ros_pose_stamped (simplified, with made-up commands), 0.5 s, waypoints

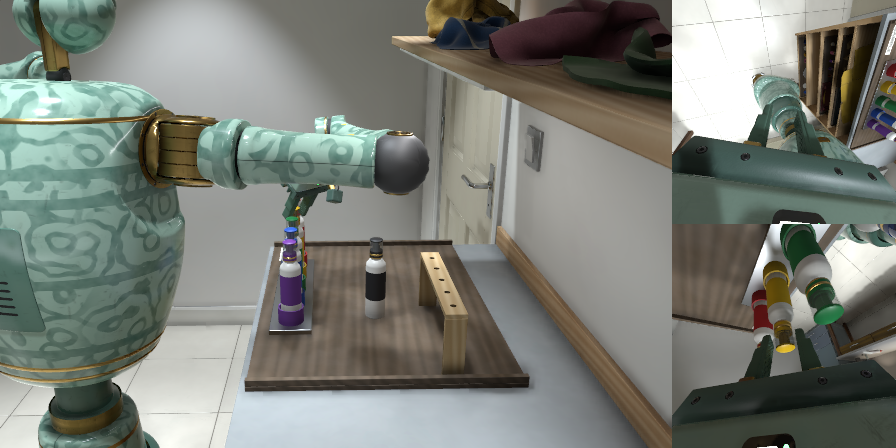R 385 -262 174, 24 49 -84, -89 45 0, 32. L 336 255 250, 0 -26 -97, 1 -97 26, 31. Base. Camera -759 -764 570, 89 32 -32, 34 -94 0
right_pose: {position: {x: 0.3855, y: -0.2620, z: 0.1737}, orientation: {x: -0.504, y: 0.815, z: 0.150, w: 0.243}}
right_gripper: {position: 0.0318}
left_pose: {position: {x: 0.3362, y: 0.2547, z: 0.2496}, orientation: {x: 0.991, y: 0.004, z: 0.001, w: 0.132}}
left_gripper: {position: 0.0314}
base: {forward: 0.0000, left: 0.0000, turn_left: 0.000}

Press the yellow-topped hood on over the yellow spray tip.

right_pose: {position: {x: 0.3852, y: -0.2619, z: 0.1883}, orientation: {x: -0.504, y: 0.815, z: 0.150, w: 0.243}}
left_pose: {position: {x: 0.3360, y: 0.2548, z: 0.2495}, orientation: {x: 0.991, y: 0.004, z: 0.001, w: 0.132}}
base: {forward: 0.0000, left: -0.0001, turn_left: 0.000}
